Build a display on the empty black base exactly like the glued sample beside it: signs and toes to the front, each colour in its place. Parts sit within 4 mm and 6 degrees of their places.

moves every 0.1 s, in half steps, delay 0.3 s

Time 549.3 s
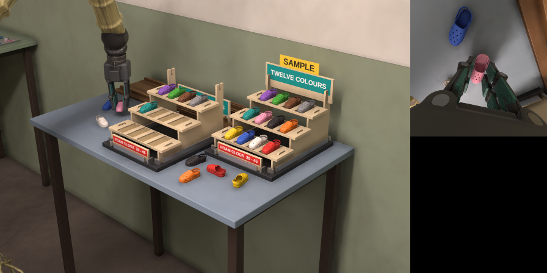C525 R426684714500600501599500490026e408529649

R524442409498538500500
R534442411498538502500
R543444416498538502500
R555446422498538500500
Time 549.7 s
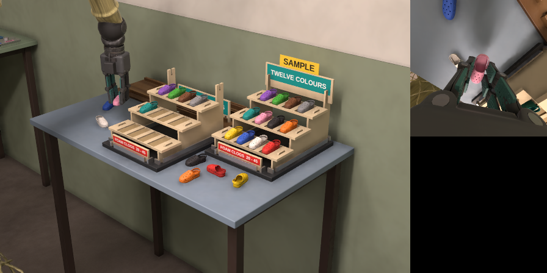C525 R428671695501600502593500464026e403515635

R563450426498538500500e501472432
R575458433498530500500e515482433
R585470437500520500500e524494443
R588494447
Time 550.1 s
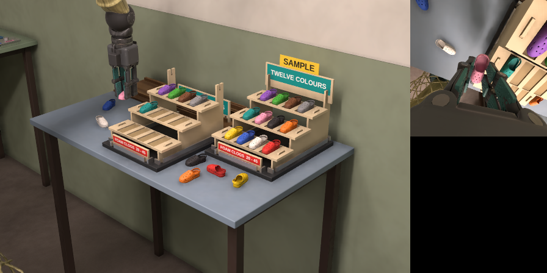C525 R438659678501600501580500439026e400505620

R580520457498502500500
R553544476
R524554491
R506540500
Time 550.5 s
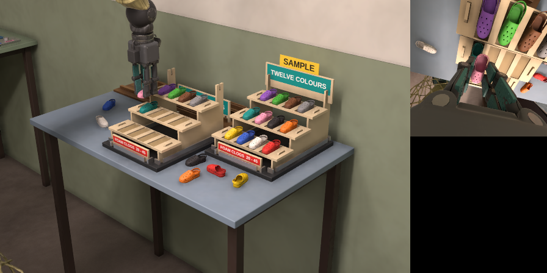C525 R455655665500600502571501430026e406503606

R498518502
R498504500
hold
hold
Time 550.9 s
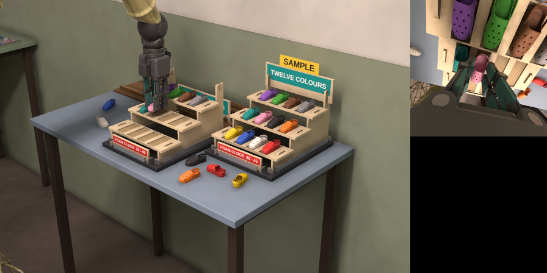C525 R461664663500600501571500430026e414509608

hold
hold
R502504500
R504510500
